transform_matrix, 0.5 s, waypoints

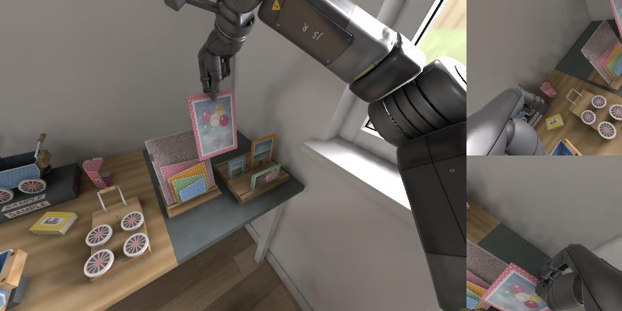R 581 -45 1129, 2 0 -100, 94 34 2, 0, tips 15 41 123, 24 51 125, 6 52 124, -11 43 56, -22 41 51. L 339 323 1122, 0 0 -100, -100 0 0, 96, tips 15 12 123, 21 -106 124, 4 -106 125, -13 -107 122, -28 -104 102. Base. Head -11 29. Camera 170 -16 1269, 76 -16 -63, -18 -98 3
right matrix: -0.336 0.942 0.020 0.581 0.942 0.336 0.003 -0.045 -0.004 0.020 -1.000 1.129; gripper: 0.000; thumb: 0.015 0.041 0.123; index: 0.024 0.051 0.125; middle: 0.006 0.052 0.124; ring: -0.011 0.043 0.056; little: -0.022 0.041 0.051
left matrix: 0.001 -1.000 -0.002 0.339 -1.000 -0.001 -0.002 0.323 0.002 0.002 -1.000 1.122; gripper: 0.096; thumb: 0.015 0.012 0.123; index: 0.021 -0.106 0.124; middle: 0.004 -0.106 0.125; ring: -0.013 -0.107 0.122; little: -0.028 -0.104 0.102
base: 0.000 0.000 0.000
head: -0.185 0.509

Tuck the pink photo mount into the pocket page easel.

right matrix: -0.319 0.947 -0.047 0.585 0.948 0.318 -0.029 0.053 -0.013 -0.053 -0.998 1.132; thumb: 0.022 0.080 0.099; index: 0.017 0.028 0.113; middle: 0.004 0.033 0.112; ring: -0.011 0.043 0.055
left matrix: 0.001 -1.000 0.000 0.339 -1.000 -0.001 -0.001 0.323 0.001 0.000 -1.000 1.122
